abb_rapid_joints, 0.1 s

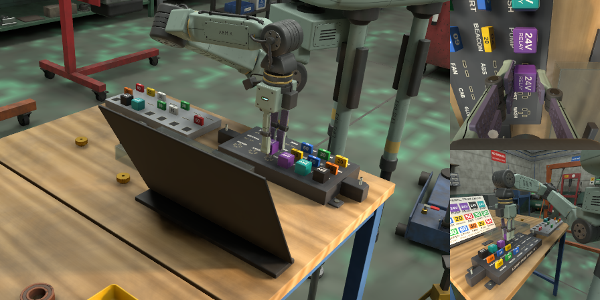R joints 15 112 -68 120 120 -96 -1, 456 290 938, 0 0 -100, 93 37 0, 27. Torso joints 560. Base. Camera 1104 1175 1487, -45 -76 -47, -87 49 5
MoveAbsJ [15.3,112.3,-68.4,119.6,120.1,-96.2,-1.4], vmax, fine, tool0;
g_MoveTo 26.7;
Set_torso [559.8];
Set_base [0.0,0.0,0.0];

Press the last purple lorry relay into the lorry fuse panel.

MoveAbsJ [15.5,112.2,-68.3,119.8,120.0,-96.2,-1.5], vmax, fine, tool0;
g_MoveTo 0.0;
